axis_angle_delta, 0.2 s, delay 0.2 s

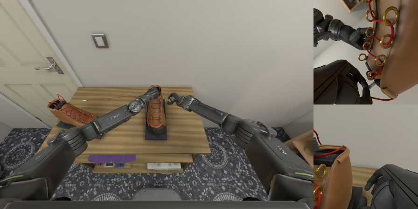R 658 -76 120, 19 59 -79, 97 -22 7, 6, tips 14 26 90, 15 52 91, 6 37 62, -8 34 56, -18 33 50. L 673 24 216, 100 1 -8, -1 100 0, 0, tips 14 -36 91, 16 -45 92, 6 -38 52, -9 -36 47, -18 -35 42. Base. Head 0 50. Camera 132 1 713, 64 0 -77, 0 -100 0

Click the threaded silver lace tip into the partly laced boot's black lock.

right position: -0.1 0.0 0.0; thumb: 0.0 0.0 0.0; index: 0.0 0.0 0.0; middle: 0.0 0.0 0.0; ring: 0.0 0.0 0.0; little: 0.0 0.0 0.0
left position: 0.0 0.0 0.2; rotation: -0.05 -0.97 0.23 0.2; thumb: 0.5 -2.0 -1.5; index: 0.5 1.9 -1.6; middle: 0.0 0.0 0.0; ring: 0.0 0.0 0.0; little: 0.1 0.1 0.1
base: 0.0 0.0 0.0
head: -0.1 0.0
